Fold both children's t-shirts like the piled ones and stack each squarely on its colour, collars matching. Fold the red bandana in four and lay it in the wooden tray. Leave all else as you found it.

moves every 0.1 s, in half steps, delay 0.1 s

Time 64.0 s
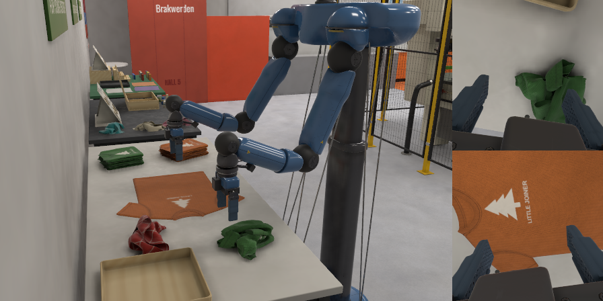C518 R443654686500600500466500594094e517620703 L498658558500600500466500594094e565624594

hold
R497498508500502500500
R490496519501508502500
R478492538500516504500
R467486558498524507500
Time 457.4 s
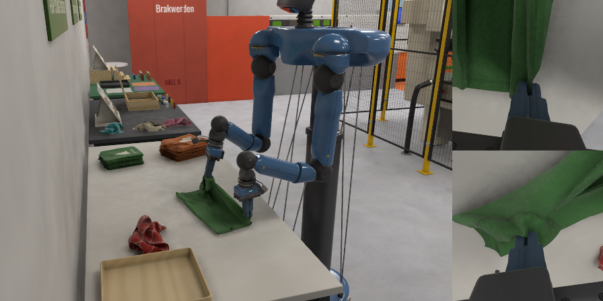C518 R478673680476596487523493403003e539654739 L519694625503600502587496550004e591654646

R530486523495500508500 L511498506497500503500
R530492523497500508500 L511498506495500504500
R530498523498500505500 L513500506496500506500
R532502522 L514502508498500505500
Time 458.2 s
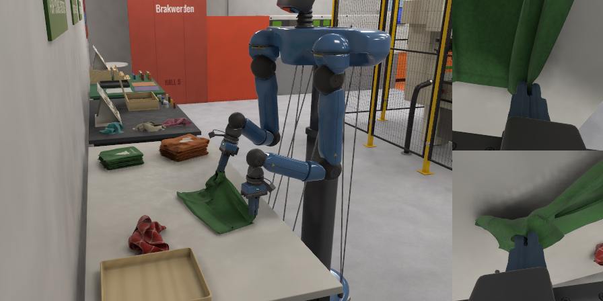C518 R491672690468593482524490403003e552652757 L524695628496600498587504550004e601654649

R524512517 L510504505499500503500
R514508509 L508504503
R506506504500500500500 L503502501498500501500
R501502502
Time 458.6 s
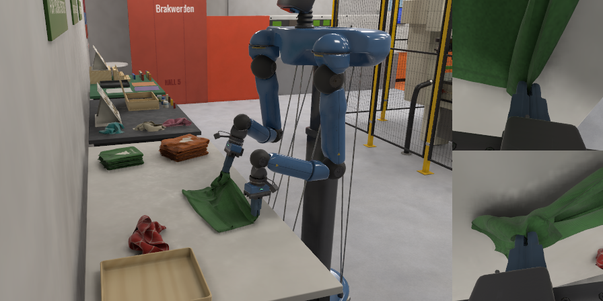C518 R496674693468593482524490403003e556649765 L526695630494600498586506550004e605653650

hold
hold
L502500499
hold
hold
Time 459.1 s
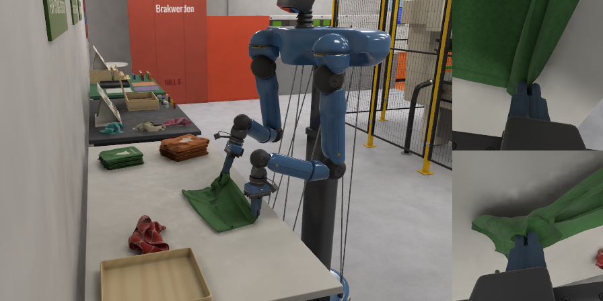C518 R496674693468593482524489403003e557649765 L526695630494600497586506550004e605653650

R499500498500502500500 L500500500
R499500496497506499500 L498500501
R496502491496514495500 L496500501
R495504487495520493500 L496500501499500498500
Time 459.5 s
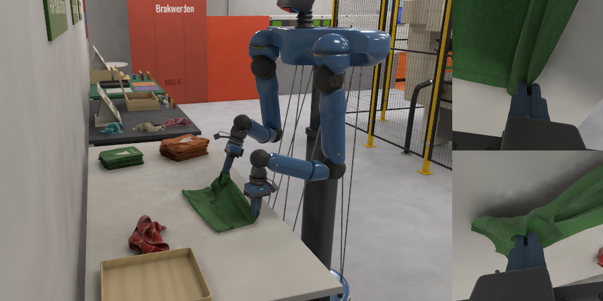C518 R496675692468593482520488403003e556649765 L526695630494600497586506550004e605653650

R492504484495522493500 L494500502501500497500
R492506484495524491500 L494500502
R492506484495524491500 L494500502
R491506482495524491500 L494500502501500497500
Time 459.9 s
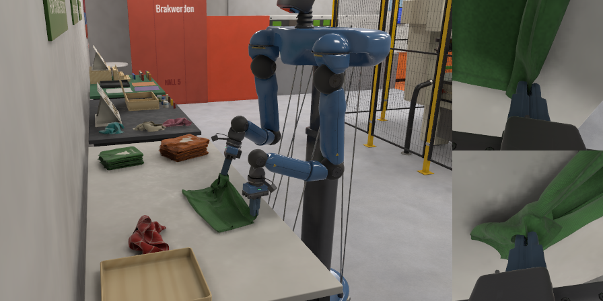C518 R494676689470594484502484401003e553651760 L525696630496600498586505550004e604653649

R489508483495524491500 L494500500
R487510484495524491500 L493500498501500497500
R487510484496526491500 L493500498501500497500
R487510484498528488500 L492500497503500497500
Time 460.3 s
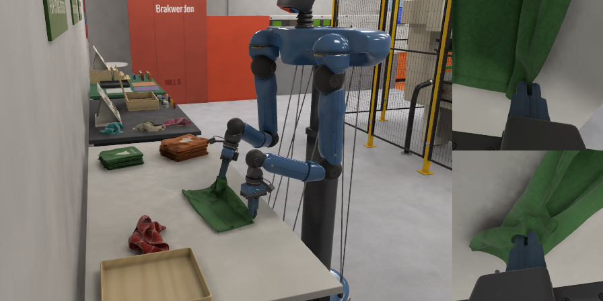C518 R492678685474595485483480403003e550652755 L523696630498600498587503550004e601654649

R487512484499530487500 L494500496502500495500
R485514482499528487500 L492500497502500495500
R485516482499528487500 L492502497503500497500
R483516483499530487500 L492502497503500497500
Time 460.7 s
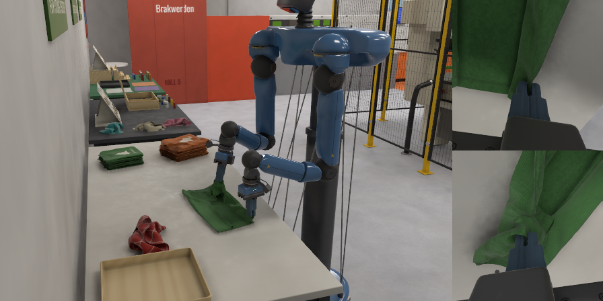C518 R488681681480597490461482410003e545654747 L522696630501600500587499550004e597654648

R485516484499528487500 L492502497502500495500
R486518486500528489500 L492502497502500495500
R487518488502522489500 L492502497502500495500
R487518488506514487500 L494502496502500495500
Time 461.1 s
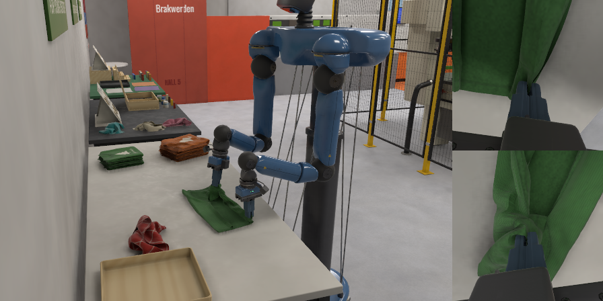C518 R485685678487599493441487420003e540654741 L520697629504600502587495550004e594654647

R489518489508512488500 L494504496503500497500
R490520491510510487500 L495506498503500497500
R490520491510508487500 L495504498502500495500
R488520492508508488500 L495504498502500495500
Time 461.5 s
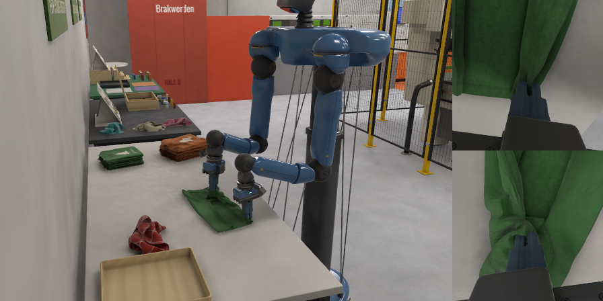C518 R483689676497600501434498425003e535654734 L519698628508600504586491550004e590654646

R491520493510510487500 L495506498502500495500
R491522493510510487500 L495508498502500495500
R491522493508508488500 L495508498503500497500
R492522495508508488500 L497506499503500497500
